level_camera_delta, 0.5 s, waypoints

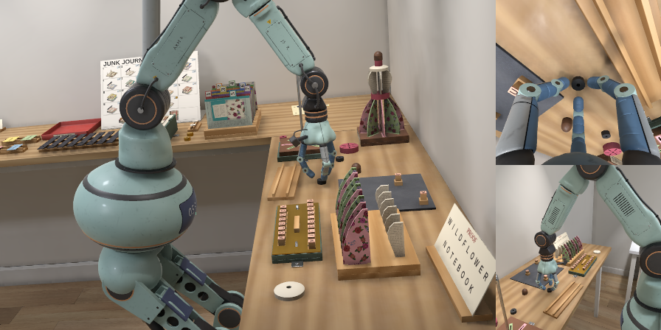R 134 573 1600, 0 100 0, -21 0 98, 33, tips 0 -24 147, 22 12 147, -21 12 147. Base. Camera 604, -4 31 95, 99 11 0

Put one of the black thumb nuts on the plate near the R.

R500515499500499500499t500500500i500500500m500500500 B500500500
